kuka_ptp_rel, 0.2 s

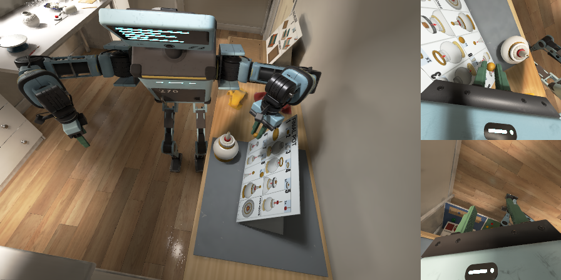R joints 140 75 -94 123 -79 99 -71, 411 -362 188, 1 0 -100, -87 -49 0, 66. L joints 135 72 -75 119 107 -101 -2, 428 332 261, 11 -14 -98, -80 -60 -1, 19. Torso joints 328. Base. Camera 893 116 853, -59 5 -81, 1 100 5

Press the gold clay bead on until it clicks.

R: PTP_REL {A1 0.08, A2 -0.03, A3 0.03, A4 -0.05, A5 0.06, A6 0.06, A7 -0.02}
L: PTP_REL {A1 -0.39, A2 -1.75, A3 -0.28, A4 6.83, A5 1.83, A6 2.72, A7 2.06}
L: GRIP(12.0)
